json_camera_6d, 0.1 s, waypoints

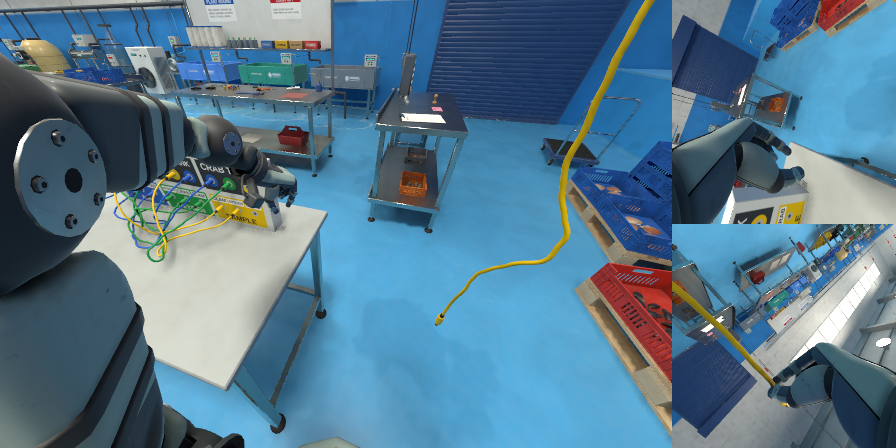R 262 -232 164, 74 -42 53, -68 -49 55, 0, tips 10 30 105, 14 45 106, 6 38 53, -9 36 47. L -119 -39 497, -14 65 74, -70 47 -54, 11, tips 13 -23 104, 13 -56 105, 6 -36 63, -8 -34 56. Base. Head 20 40. Camera 1371, 0 -77 -64
{"right": {"position": [0.262, -0.232, 0.164], "rotation": [-0.030, 0.767, 0.641, -0.677, -0.488, 0.551], "gripper": 0.000, "thumb": [0.010, 0.030, 0.105], "index": [0.014, 0.045, 0.106], "middle": [0.006, 0.038, 0.053], "ring": [-0.009, 0.036, 0.047]}, "left": {"position": [-0.119, -0.039, 0.497], "rotation": [0.700, 0.597, -0.393, -0.701, 0.465, -0.541], "gripper": 0.011, "thumb": [0.013, -0.023, 0.104], "index": [0.013, -0.056, 0.105], "middle": [0.006, -0.036, 0.063], "ring": [-0.008, -0.034, 0.056]}, "base": [0.000, 0.000, 0.000], "head": [0.347, 0.697]}

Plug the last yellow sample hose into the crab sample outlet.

{"right": {"position": [0.261, -0.232, 0.164], "rotation": [-0.038, 0.771, 0.636, -0.683, -0.484, 0.547], "gripper": 0.000, "thumb": [0.015, 0.057, 0.093], "index": [0.019, 0.019, 0.093], "middle": [0.006, 0.038, 0.053], "ring": [-0.009, 0.036, 0.047]}, "left": {"position": [-0.120, -0.040, 0.498], "rotation": [0.705, 0.593, -0.388, -0.694, 0.468, -0.547], "gripper": 0.011, "thumb": [0.012, -0.023, 0.104], "index": [0.012, -0.056, 0.106], "middle": [0.006, -0.036, 0.063], "ring": [-0.008, -0.034, 0.055]}, "base": [0.000, 0.000, 0.000], "head": [0.341, 0.697]}
